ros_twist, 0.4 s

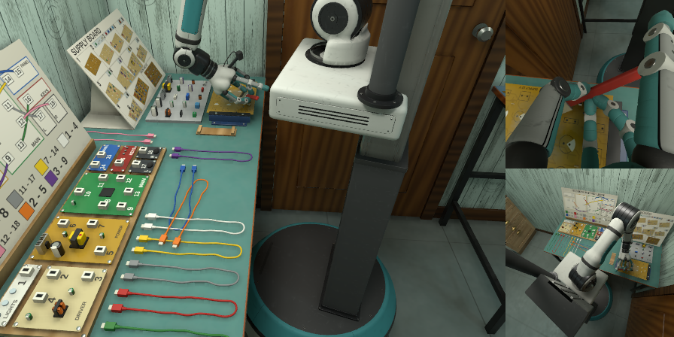R 344 -169 860, -69 -37 -62, 26 68 -69, 9, tips 0 -13 146, 100 -32 140, 5 11 145, -6 10 146, -62 -22 146. Base. Camera -31 914 1461, 24 -74 -62, -95 -32 1

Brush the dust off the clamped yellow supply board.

twist: {linear: {x: -0.007, y: 0.027, z: 0.000}, angular: {x: 0.00, y: 0.00, z: 0.00}}
gripper: {position: 0.016}
thumb: {thumb_x: 0.000, thumb_y: 0.000, thumb_z: 0.000}
index: {index_x: 0.000, index_y: 0.000, index_z: 0.000}
middle: {middle_x: 0.000, middle_y: 0.000, middle_z: 0.000}
ring: {ring_x: 0.000, ring_y: 0.000, ring_z: 0.000}
little: {little_x: 0.000, little_y: 0.000, little_z: 0.000}
cmd_vel: {linear: {x: 0.000, y: 0.000}, angular: {z: 0.000}}
